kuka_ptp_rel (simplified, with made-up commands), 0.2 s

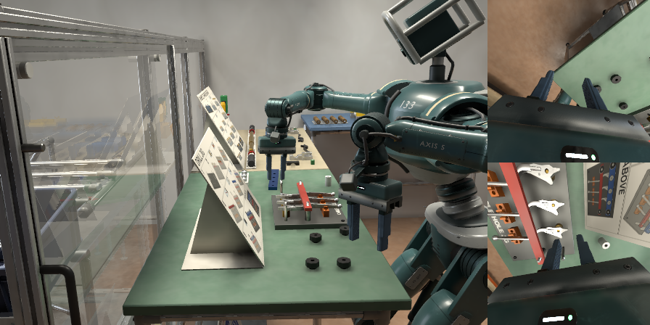R joints 95 43 -93 108 -87 86 -32, 446 -157 108, 4 4 -100, 99 11 5, 30. L joints 82 97 -72 128 96 -97 -111, 297 402 133, 0 0 -100, 62 -79 0, 56. Torso joints 369. Base. Camera 505 1224 493, 3 -97 -24, -100 -2 -4

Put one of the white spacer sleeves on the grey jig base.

R: PTP_REL {A1 -0.90, A2 2.77, A3 0.71, A4 -5.74, A5 0.00, A6 -0.75, A7 -11.10}
